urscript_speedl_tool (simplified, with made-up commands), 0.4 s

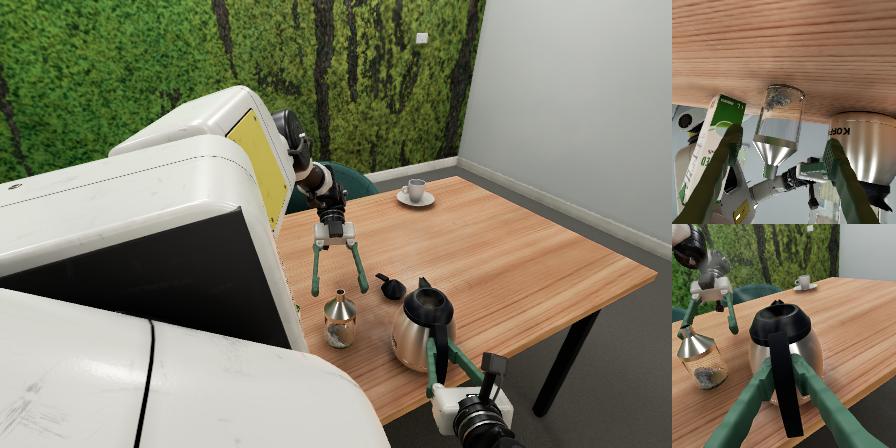R 188 511 428, -3 24 97, 100 0 3, 13. L 9 528 612, 10 51 -85, 99 5 14, 97. Camera 1360, 0 51 86, 100 0 0

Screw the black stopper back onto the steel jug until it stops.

right: speedl(in_tool([0.000, 0.000, 0.000, 0.00, 0.00, 0.00]), a=5)
right: rq_move(255)
left: speedl(in_tool([0.016, 0.086, -0.045, -0.12, 0.53, -0.65]), a=5)
left: rq_move(61)
